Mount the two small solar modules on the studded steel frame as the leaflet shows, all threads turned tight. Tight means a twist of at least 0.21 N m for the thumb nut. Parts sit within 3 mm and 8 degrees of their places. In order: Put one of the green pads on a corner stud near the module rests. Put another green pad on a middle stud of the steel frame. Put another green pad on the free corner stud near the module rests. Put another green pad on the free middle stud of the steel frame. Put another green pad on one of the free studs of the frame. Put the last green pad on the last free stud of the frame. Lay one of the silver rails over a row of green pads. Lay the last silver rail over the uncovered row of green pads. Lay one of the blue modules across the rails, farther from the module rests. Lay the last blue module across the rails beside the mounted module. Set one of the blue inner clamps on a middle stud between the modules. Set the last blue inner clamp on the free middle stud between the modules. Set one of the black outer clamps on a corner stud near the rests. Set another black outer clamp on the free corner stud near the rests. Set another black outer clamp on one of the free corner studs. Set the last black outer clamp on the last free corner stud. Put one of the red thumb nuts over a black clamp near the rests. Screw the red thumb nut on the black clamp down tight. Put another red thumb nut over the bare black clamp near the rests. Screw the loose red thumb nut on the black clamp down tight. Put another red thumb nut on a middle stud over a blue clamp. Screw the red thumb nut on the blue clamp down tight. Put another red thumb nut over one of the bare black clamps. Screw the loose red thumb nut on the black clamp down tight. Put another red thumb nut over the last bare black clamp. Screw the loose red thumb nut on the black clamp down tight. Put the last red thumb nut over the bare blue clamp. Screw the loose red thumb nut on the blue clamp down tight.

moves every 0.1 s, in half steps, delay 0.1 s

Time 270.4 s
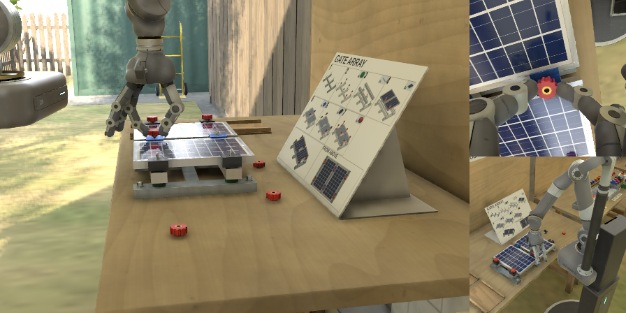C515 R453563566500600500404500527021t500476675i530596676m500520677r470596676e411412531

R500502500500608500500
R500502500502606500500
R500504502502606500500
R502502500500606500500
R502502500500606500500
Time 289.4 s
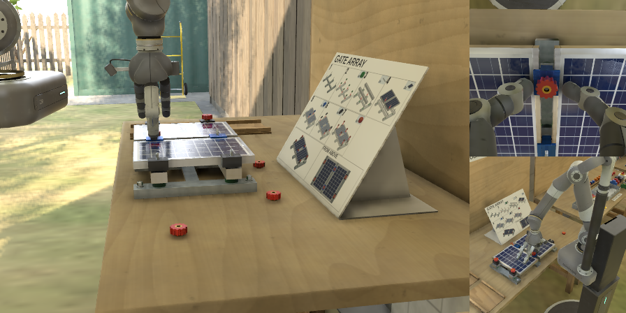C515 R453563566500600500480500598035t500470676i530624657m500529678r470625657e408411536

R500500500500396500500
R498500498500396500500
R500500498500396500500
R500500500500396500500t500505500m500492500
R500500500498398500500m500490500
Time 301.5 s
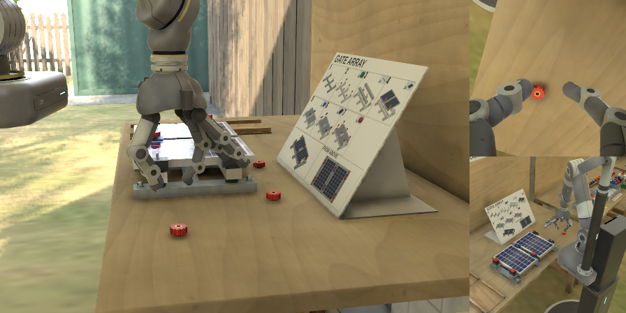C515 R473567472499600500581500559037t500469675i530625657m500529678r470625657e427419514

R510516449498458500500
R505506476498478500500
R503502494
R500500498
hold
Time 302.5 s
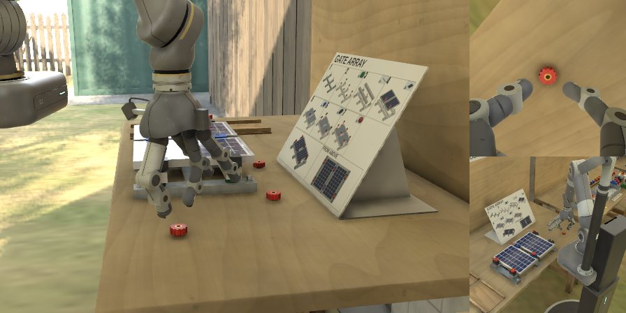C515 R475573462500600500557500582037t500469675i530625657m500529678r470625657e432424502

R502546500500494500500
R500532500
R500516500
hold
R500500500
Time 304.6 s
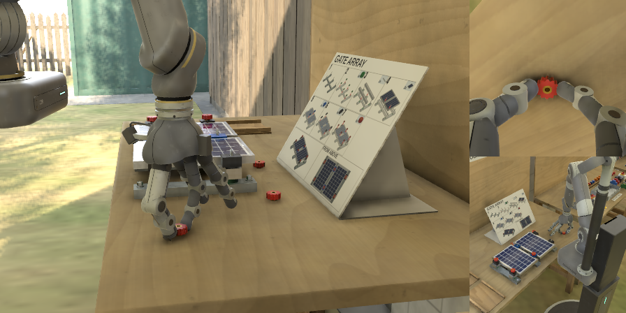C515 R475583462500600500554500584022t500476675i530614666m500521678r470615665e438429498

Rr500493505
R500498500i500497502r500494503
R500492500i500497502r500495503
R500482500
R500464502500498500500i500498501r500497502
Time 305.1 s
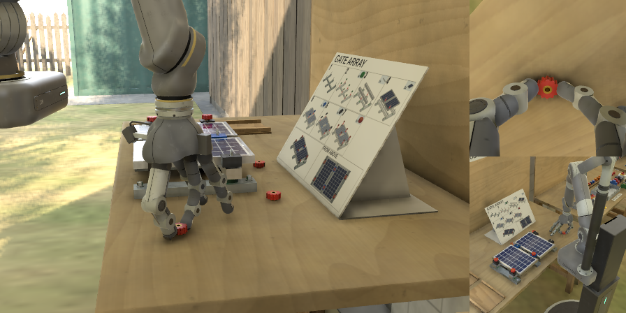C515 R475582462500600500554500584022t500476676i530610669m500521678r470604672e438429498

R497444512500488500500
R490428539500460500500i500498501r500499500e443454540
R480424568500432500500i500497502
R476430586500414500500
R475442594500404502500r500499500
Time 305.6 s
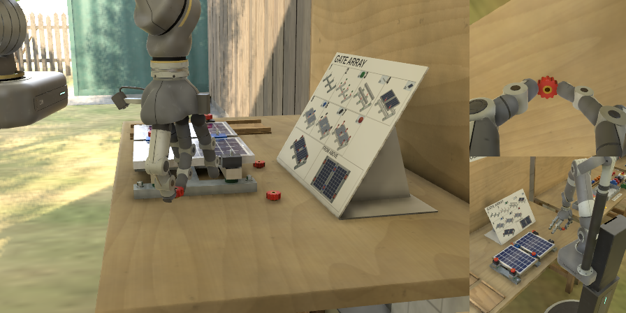C515 R473566470501600500528500596022t500476676i530606671m500521678r470601673e424418506

R475458596500400502500
R475472598500402502500
R473484598500402502500
R476492586502412500500
R486496555502444500500
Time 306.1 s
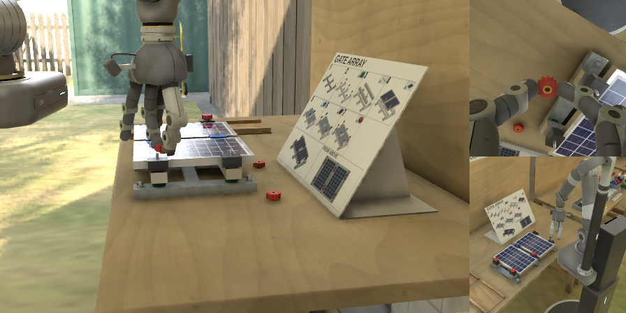C515 R466555497500600499439501579022t500476676i530605672m500521678r470600674e405410515

R495500526502474500500
R496502516502484502500
R496502516502486502500
R496500516500484500500
R496500516500484500500
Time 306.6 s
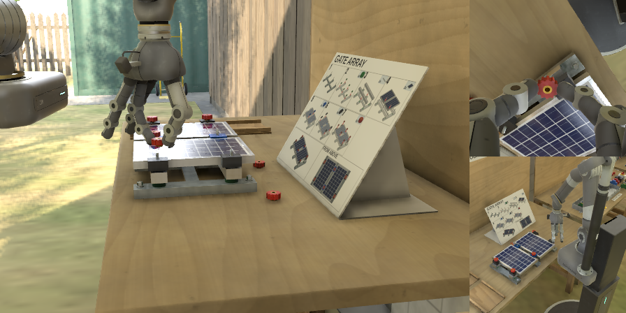C515 R463555506500600500416500554022t500476676i530605672m500521678r470600674e402409517

R496500516502486500500
R496500516500484500500
R496502516500484500500
R494502515500484500500e495500489
R494502515500484500500e492500483
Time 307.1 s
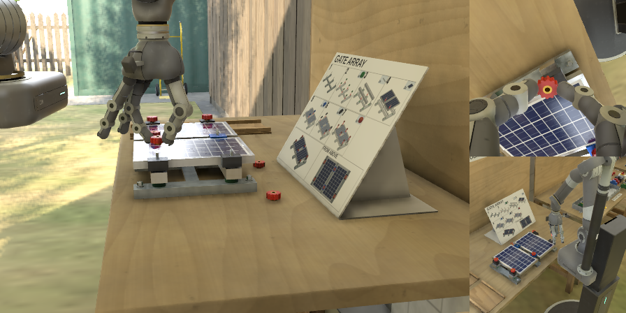C515 R462555510500600500409500541022t500476676i530605672m500521678r470600674e401409518

R496500516500482500500e492500481
R496500518500480500500e496500481
R496502518502484500500e498500484
R497502510502492500500e499500490
R500500502
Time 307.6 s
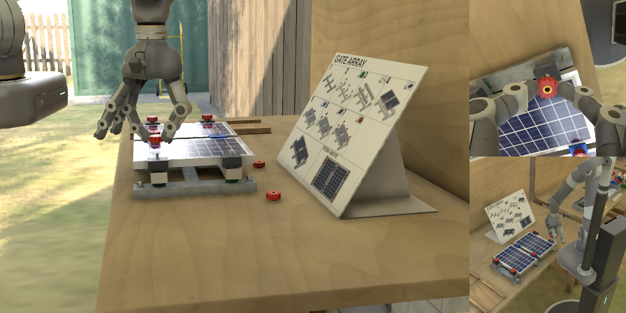C515 R461555515500600500403500525022t500476676i530605672m500521678r470600674e399409514

hold
hold
R500514500
R502528500
R502528498
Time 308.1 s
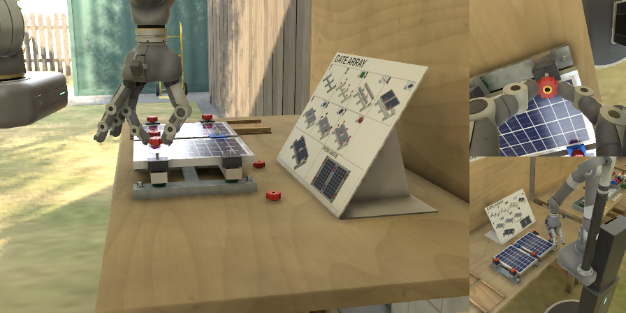C515 R460558515500600500403500524022t500476676i530605672m500521678r470600674e401409512

R500524500
R498520502
R500516500
R500510498
hold
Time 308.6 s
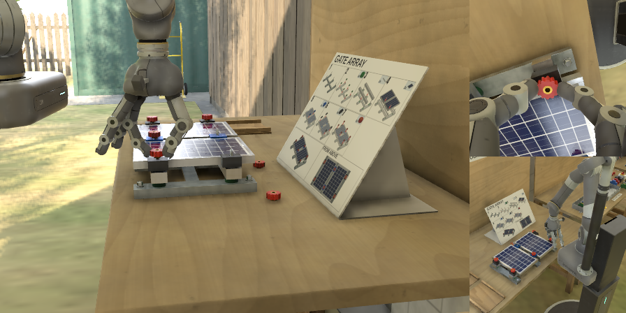C515 R461563515500600500403500524021t500476676i530605672m500521678r470600674e407411508

hold
R500502500500524500500t500505498m500491497
R500502502500552500500t500507498i500499500m500489497r500498501
R500504502500578500500m500488497r500497502
R500502502500598500500i500497501r500496502
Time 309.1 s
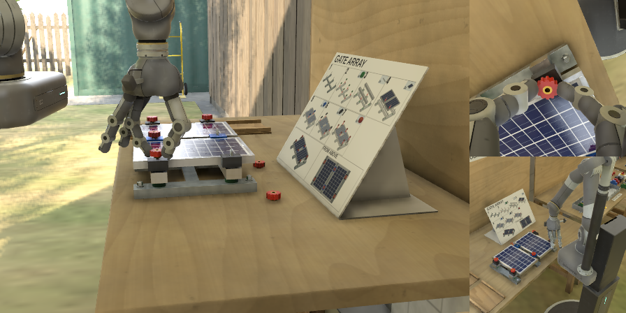C515 R461563515500600500413500549021t500476676i530604672m500521677r470599674e407411509

R500502502500604500500i500495502
R500504500500606500500i500494503r500497501
R500502500500606500500i500494503
R500502500500606500500
R500504500500606500500
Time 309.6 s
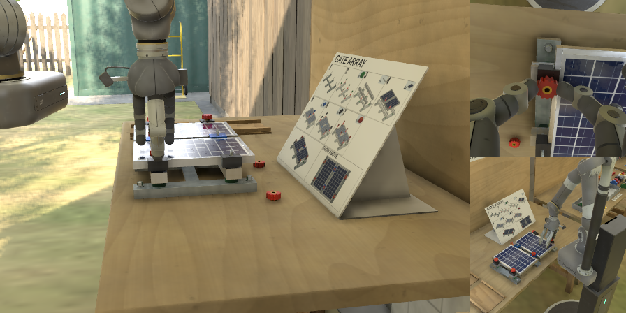C515 R461563515500600500494500600021t500476676i530597676m500520678r470595676e408411513

R500502500500606500500
R500502500500606500500
R500504500500606500500
R500502500500606500500
R500502500502606500500
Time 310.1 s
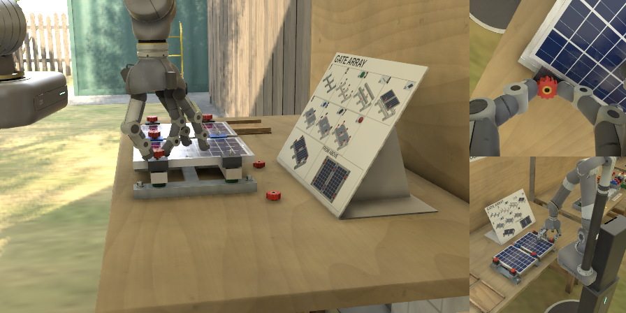C515 R461563515500600500582500558021t500476676i530595676m500520678r470595676e408411516

R500502500502606500500
R500502500500606500500
R500502500500606500500
R500502500500606500500
R500502500500606500500
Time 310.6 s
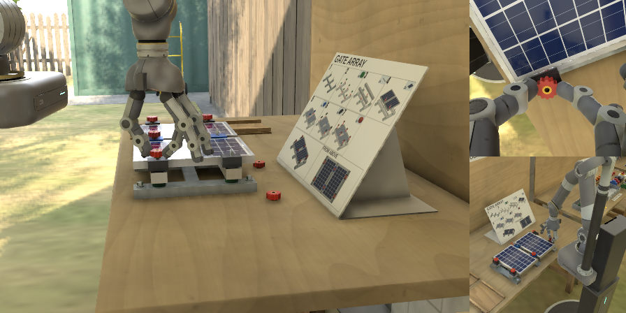C515 R461563515500600500592500461021t500476676i530595676m500520678r470595676e408411520

R500502500500606500500
R500502500500606500500
R500502500502606500500
R500502500502606500500
R500502500500606500500
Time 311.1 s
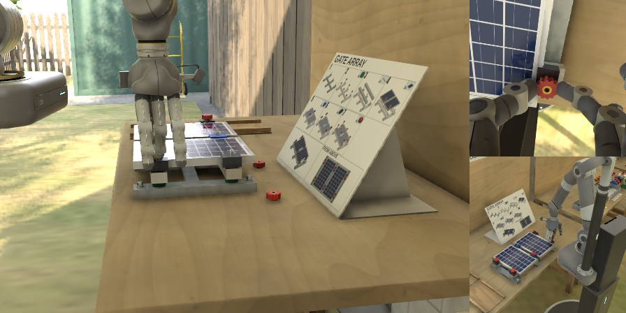C515 R461563515500600500516500401021t500476676i530595676m500520678r470595676e409411523

R500502502500606500500
R500502502500606500500
R500502500500606500500
R500502502500606500500
R500502502500606500500
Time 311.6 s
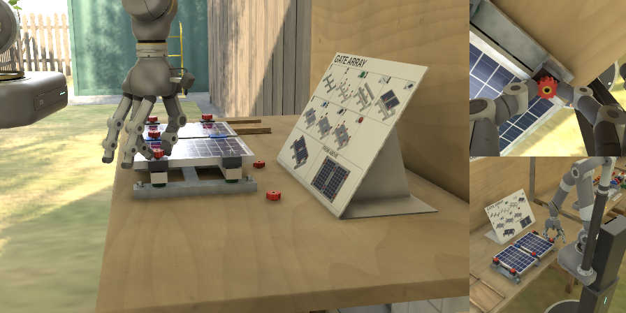C515 R461563515500600500425500434021t500476676i530595676m500520678r470595676e409411526

R500502500500606500500
R500502500500598500500t500504499m500494498
R500500502500580500500t500501500m500499500
R500498500500542500500t500499500m500501500
R500498500500490500500t500497500m500502500
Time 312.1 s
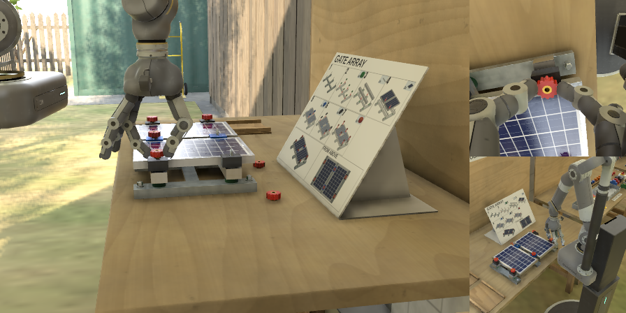C515 R461563515500600500401500514023t500475676i530595676m500521678r470595676e409411531

R500500500500444500500t500496500m500503500
R500500500500414500500t500494500i500507497m500507500r500507497
R500500500500400500500i500517491m500506500r500516492
R500500500500396500500t500498500i500517490m500504500r500517491
R500500498500394500500i500514491r500516490
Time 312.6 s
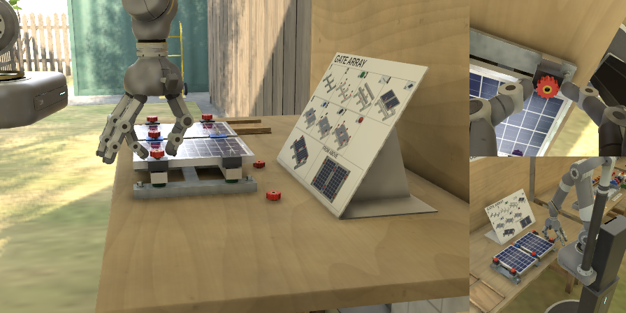C515 R461563515500600500414500449035t500469676i530607671m500528678r470605671e409411528

R500498498500394500500i500511491r500514489
R500498500500396500500i500510492r500511491
R500500500500396500500i500505496
R502500500500396500500r500504497
R502500500500396500500i500505496
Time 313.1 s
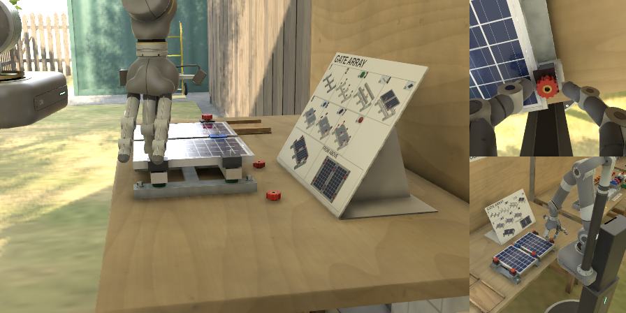C515 R461563515500600500499500400036t500469676i530621660m500529678r470623658e408411524

R500500500500396500500
R500500500500398500500
R500500500500398502500i500502498
R500500500500400502500
R500500500500402500500
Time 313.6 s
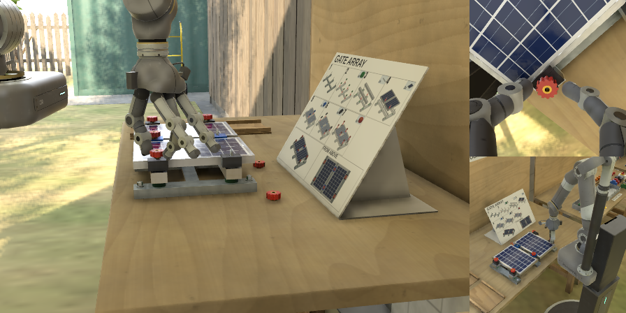C515 R461563515500600500583500445036t500469676i530623659m500529678r470625657e408410521

R500500500500400500500i500503497
R500500502500400500500
R500500502500400500500
R500500500500400500500
R500500500500400500500
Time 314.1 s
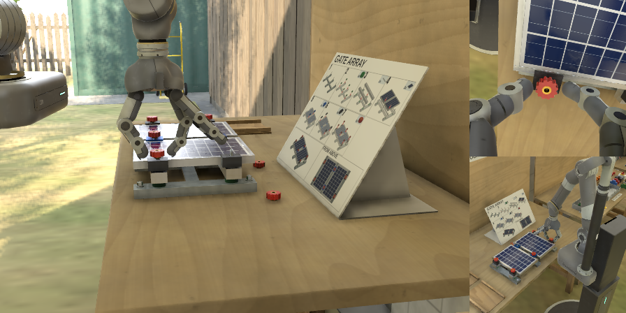C515 R461563515500600500593500538036t500469676i530623659m500529678r470625657e408410519

R500500500500402500500
R500500500500402502500
R498500500500400502500
R500500500500398500500
R500500500500398500500
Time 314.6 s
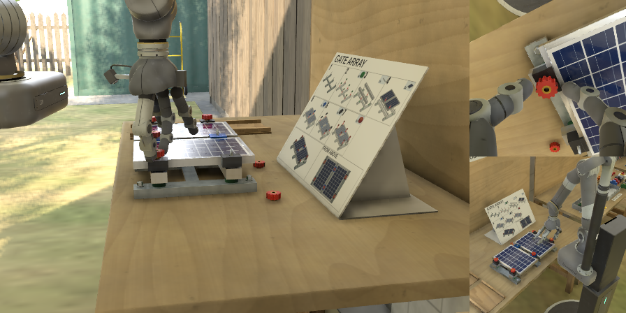C515 R461563515500600500521500598036t500469676i530623659m500529678r470625657e408411516

R498500500500396500500
R498500500500396500500
R500500500500396500500t500506500i500502498m500495500
R500500498500396500500
R500500498500404500500t500506500m500495500
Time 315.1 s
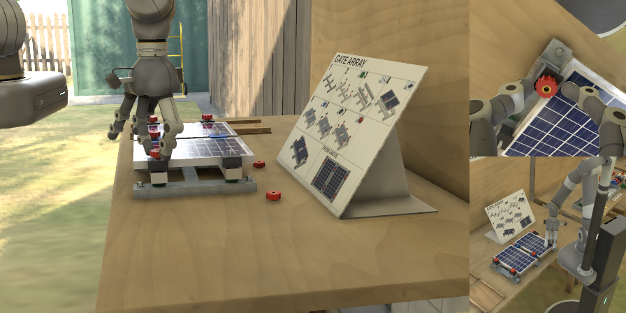C515 R461563515500600500429500570032t500472676i530622659m500526678r470625657e407411512

R498500500500422500500t500506500m500494500
R500500502500446500500t500501500m500495500
R500500502500474500500t500503499m500496499
Rt500506497i500500499m500493497r500497503
Rt500509497i500495504m500490496r500492507
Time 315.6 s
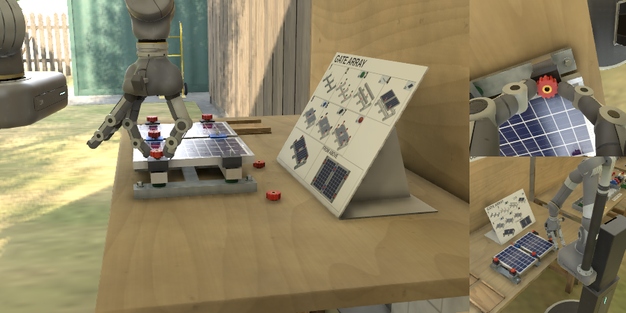C515 R461563515500600500403500524023t500475676i530621660m500521678r470624657e407411510

Ri500493506r500491508
R500500500500510500500t500509497i500494505m500489496r500491507
R500500500500532500500i500495503r500492506
R500500500500558500500i500496503r500493505
R500500500500584500500i500498501r500493504
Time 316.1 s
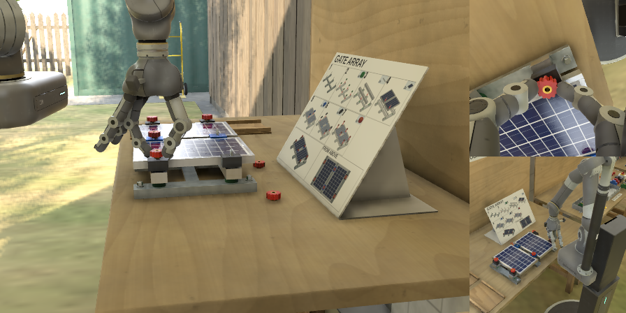C515 R461563515500600500409500540021t500476676i530608670m500521678r470612667e407411510

R500500500500600500500
R500500500500604500500r500496503
R500500500500604500500i500497502r500493504
R500500502500606500500i500495503r500495503
R500500502500606500500r500499500
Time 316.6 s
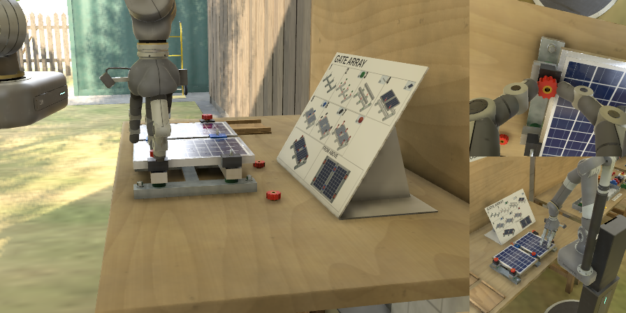C515 R461563515500600500481500598021t500476676i530607671m500521678r470602674e408411513

R500500500500604500500r500499500
R500500500500604500500i500498501
R500500500500604500500i500498501r500497501
R500500500500604500500i500498501r500496502
R500500502500604500500
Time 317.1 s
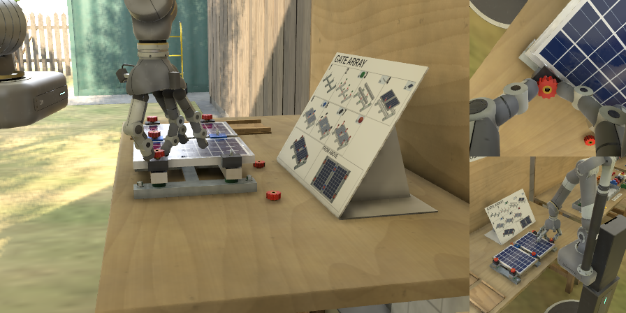C515 R461563515500600500573500568021t500476676i530602673m500520678r470599674e408411517

R500500502500604500500i500498501r500496502
R500500500500604500500
R500500500500606500500
R500500500500606500500
R500500500500604500500
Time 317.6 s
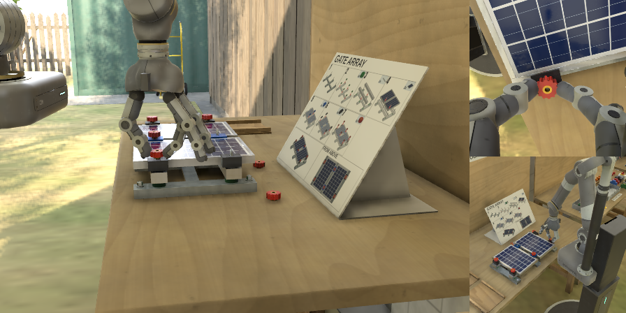C515 R461563515500600500597500474021t500476676i530600674m500521678r470595676e409411520

R500500500500604498500
R500500500500604498500i500498501
R500500500500604500500
R500500500500604500500
R500500500500604500500
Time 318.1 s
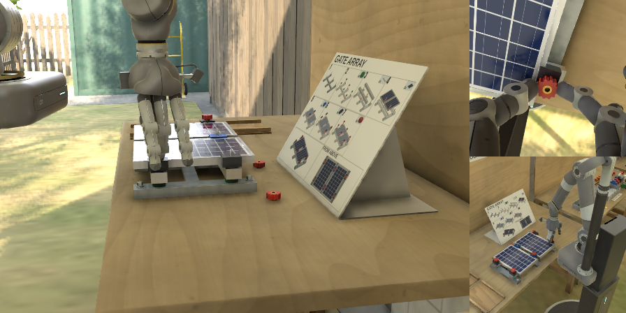C515 R461563515500600500529500404021t500476676i530599675m500521678r470595676e409411523

R500500500500604500500
R500500500500604500500
R500500500500604500500
R500500500500604500500
R500500500500606500500
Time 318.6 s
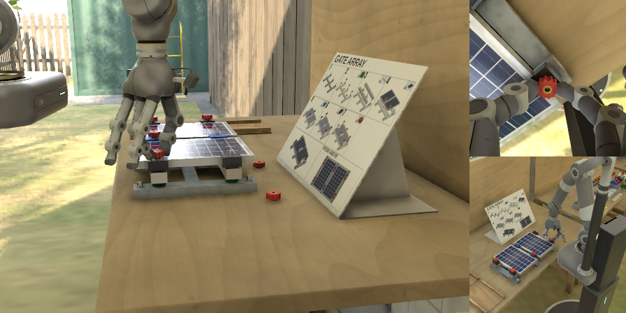C515 R461563515500600500434500425021t500476676i530599675m500521678r470595676e409411527

R500500500500604500500
R500498500500602500500t500508498m500490497
R500498500500590500500t500504499m500496499
R500498500500570500500t500499500m500501500
R498498500500524500500t500498500m500501500
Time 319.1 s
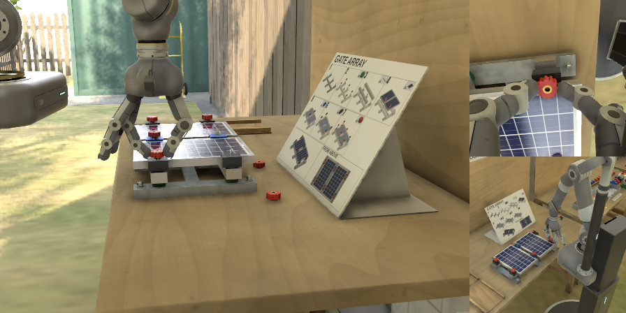C515 R461563515500600500400500508022t500476676i530599675m500521678r470595676e409411531

R498498500500474500500t500497500m500502500
R500498500500434500500t500496500m500503500
R500500500500408500500t500495500i500510494m500505500r500511494
R500500500500396500500i500515491m500505500r500517491
R500500498500394500500i500520487r500519489
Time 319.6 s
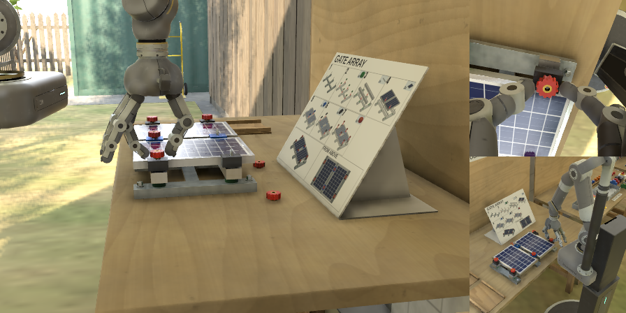C515 R461563515500600500408500461032t500471676i530603672m500526678r470601674e409411530

R500500498500396500500i500514490r500515490
R500500500500396500500i500510492r500512490
R500500500500396500500
R500500500500396500500i500505496r500505496
R502500500500396500500i500503497r500505496
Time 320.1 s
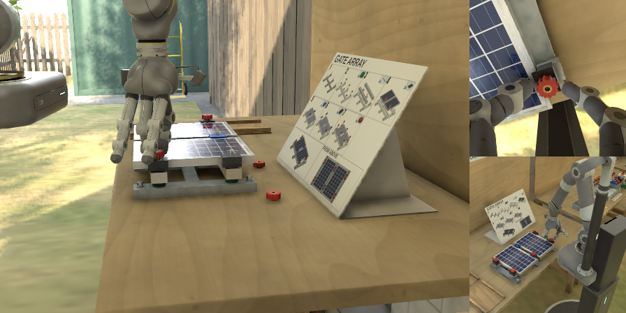C515 R461563515500600500484500401036t500469676i530622659m500528678r470619662e409411526

R502498500500396500500r500505496
R500498500500396500500i500503497
R500500500500396500500
R500500500500396500500
R500500500500398500500
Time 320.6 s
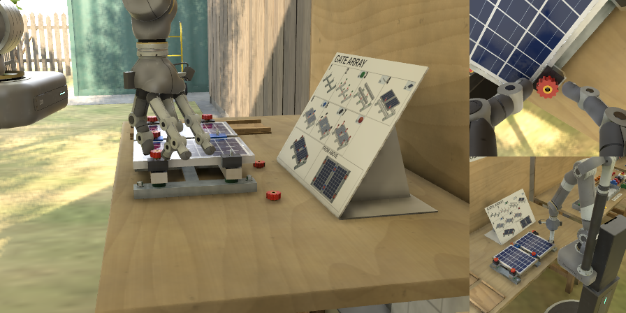C515 R461563515501600500576499435036t500469676i530622660m500528678r470624657e408410522

R500500500500400500500
R500500500500400502500
R500500500500400502500
R500500500500400500500
R500500500500402500500
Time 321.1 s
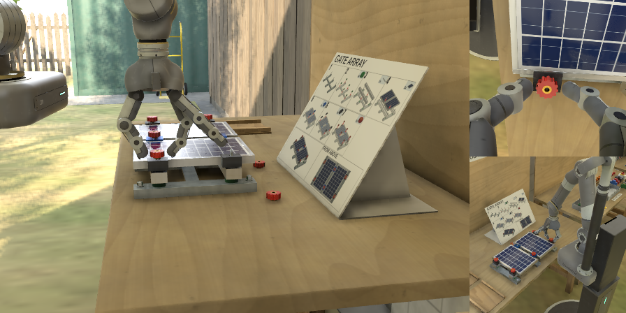C515 R461563515500600500596500527036t500469676i530622659m500528678r470624657e408411519

R500500500500400500500
R500500500500400500500
R498500500500400500500
R498500500500402500500
R500500500500402500500
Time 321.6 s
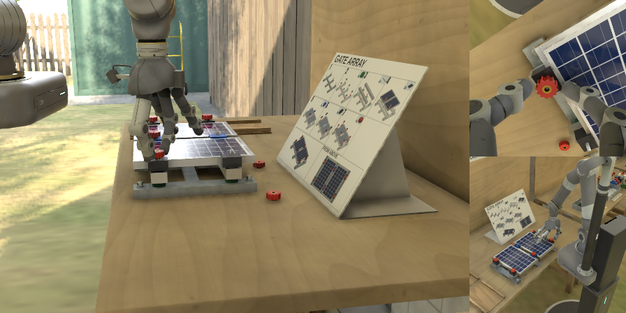C515 R461563515500600500532500595036t500469676i530622659m500528678r470624657e408410516

R500500500500400500500
R500500500500398500500
R498500500500396500500t500504500i500503497m500497500
R500500500498396500500t500506500m500495500
R500500500498396500500t500506500m500495500
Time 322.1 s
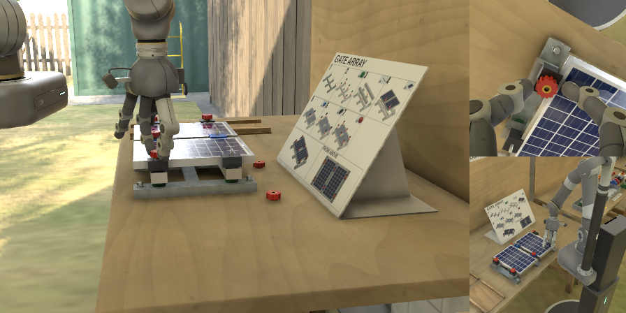C515 R461563515500600500439500579033t500471676i530622660m500527678r470624657e407411513

R500500500500408500500t500506500i500503497m500495500
R498500500500428500500t500501500m500495500
R498500500500456500500t500503499m500498499
R500500500500482500500t500505498i500502498m500494498r500498502
Rt500509497i500498502m500491496r500493506
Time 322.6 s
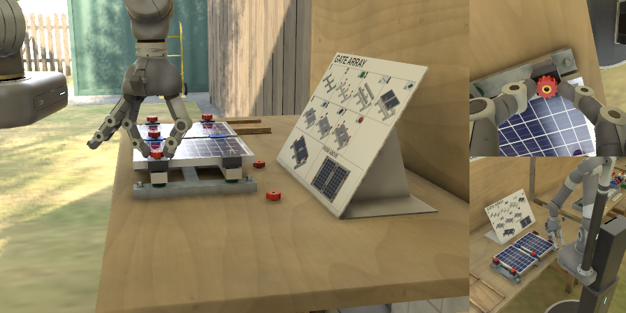C515 R461563515501600500403501524024t500474676i530621660m500522678r470624657e407411510

Rt500509497i500494505m500490496r500493506
R500500500500502500500t500509497i500492506m500489496r500492506
R500500500500518500500i500492506r500492506
R500500502500542500500i500494504r500492506
R500500502500566500500i500494504r500492505
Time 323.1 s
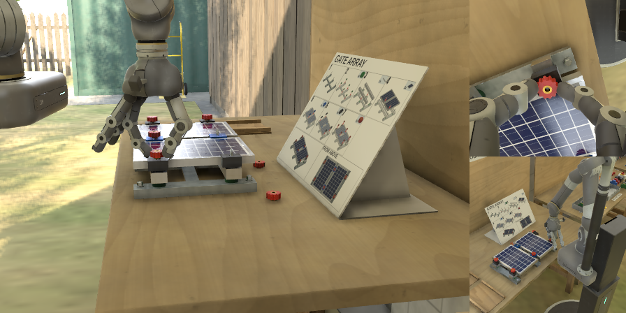C515 R461563515500600500406500533022t500476676i530612668m500521677r470613666e407411510

R500500502500590500500i500495503r500492505
R500500500500602500500i500495503r500493504
R500500500500604500500i500496502m500490497r500493504
R500500502500604500500i500496502r500494503
R500500502500604500500i500496502r500495502
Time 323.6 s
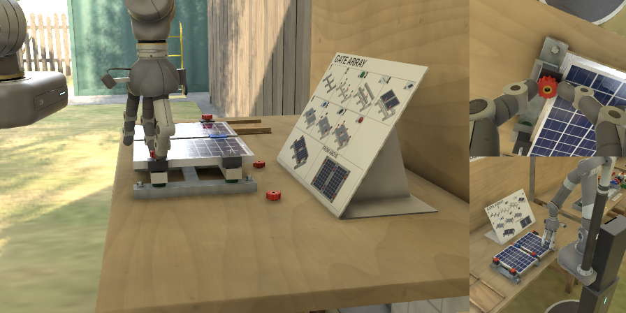C515 R461563515500600500467500594022t500476676i530604672m500521677r470602673e408411514

R500500500502606500500i500496502r500496502
R500500500502604500500i500496502r500496502
R500500500500604500500
R502500502500606500500i500497501
R502500500500604500500
